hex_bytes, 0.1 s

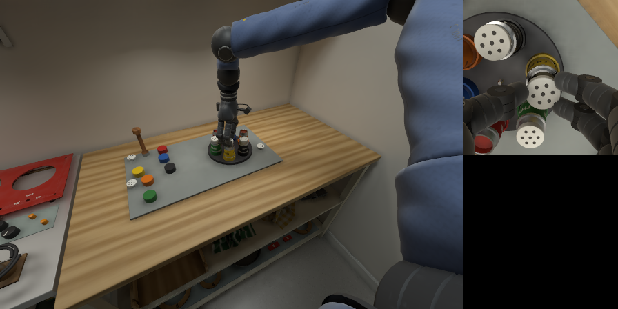R -12 444 638, 0 100 0, -38 -1 -93, 25, tips 0 -24 175, 15 23 177, -15 24 177. Base. Camera 1433, 0 64 77, 100 0 0

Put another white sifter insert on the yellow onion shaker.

805805829800800800EE9800800800800800800800800800800800800
